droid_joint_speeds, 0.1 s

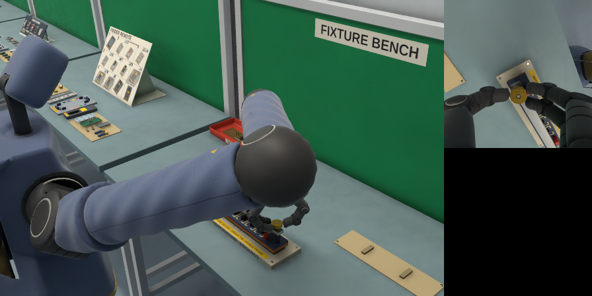R joints 141 52 -131 130 -73 24 6, 574 -315 95, 1 1 -100, -91 41 0, 27, tips 0 -26 158, 15 24 160, -15 24 160. Torso joints 466. Base. Camera -38 -1177 927, 41 77 -49, 87 -50 -5

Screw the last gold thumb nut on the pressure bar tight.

[0.05, -0.03, -0.07, -0.02, 0.06, 0.05, -1.82, 0.82, 0.000, 0.000, 0.000, 0.000, 0.000, 0.000, 0.000, 0.000, 0.000, -0.009, 0.000, 0.000, 0.00]
